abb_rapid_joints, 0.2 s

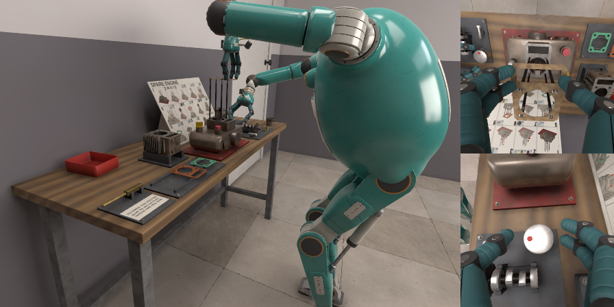R joints 65 67 -55 78 121 -61 9, 540 -236 766, 2 67 -74, 100 -3 1, 59, tips 0 -39 146, 12 38 146, -12 37 146. L joints 114 35 -65 86 95 -100 -15, 493 -13 989, 0 -1 -100, 1 100 -1, 55, tips 0 36 146, 12 -36 146, -12 -36 147. Torso joints 419. Base. Camera 7 1038 1063, 39 -86 -33, -91 -42 4
T_ROB_R: MoveAbsJ [65.1,66.8,-54.7,77.7,121.0,-61.4,8.8], vmax, fine, tool0;
T_ROB_R: g_MoveTo 59.5;
T_ROB_R: Set_thumb [0.0,-39.1,145.8];
T_ROB_R: Set_index [11.5,37.7,146.4];
T_ROB_R: Set_middle [-11.5,37.2,146.5];
T_ROB_L: MoveAbsJ [113.7,35.3,-64.6,85.7,95.1,-100.4,-14.7], vmax, fine, tool0;
T_ROB_L: g_MoveTo 54.6;
T_ROB_L: Set_thumb [0.0,35.9,145.5];
T_ROB_L: Set_index [11.5,-36.1,146.3];
T_ROB_L: Set_middle [-11.5,-35.5,146.8];
Set_torso [418.9];
Set_base [0.0,0.0,0.0];

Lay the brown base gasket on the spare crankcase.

T_ROB_R: g_MoveTo 59.7;
T_ROB_R: Set_thumb [0.0,-39.4,145.8];
T_ROB_R: Set_index [11.5,38.2,147.1];
T_ROB_R: Set_middle [-11.5,37.5,146.5];
T_ROB_L: MoveAbsJ [112.2,35.3,-65.2,87.1,93.4,-99.0,-13.9], vmax, fine, tool0;
T_ROB_L: g_MoveTo 39.6;
T_ROB_L: Set_thumb [0.0,28.2,144.1];
T_ROB_L: Set_index [11.5,-30.8,145.6];
T_ROB_L: Set_middle [-11.5,-29.3,146.0];
Set_base [0.1,0.0,0.0];
